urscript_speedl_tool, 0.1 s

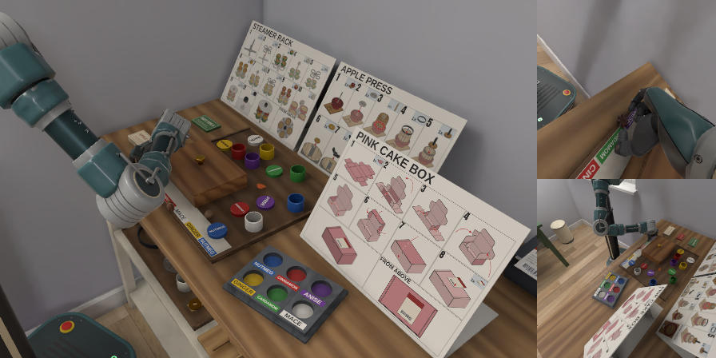R -331 793 1054, -2 100 0, -83 -2 55, 24, tips 17 20 107, 17 74 108, 6 43 74, -10 40 66, -21 39 59. Base. Camera 812, 1 60 80, 100 -1 0

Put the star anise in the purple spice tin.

speedl(in_tool([0.003, 0.002, 0.035, 0.00, 0.00, 0.00]), a=5)
rq_move(191)
set_thumb([0.000, 0.000, 0.000])
set_index([0.000, 0.000, 0.000])
set_middle([0.000, 0.000, 0.000])
set_ring([0.000, 0.000, 0.000])
set_little([0.000, 0.000, 0.000])
set_base([0.000, 0.000, 0.00])
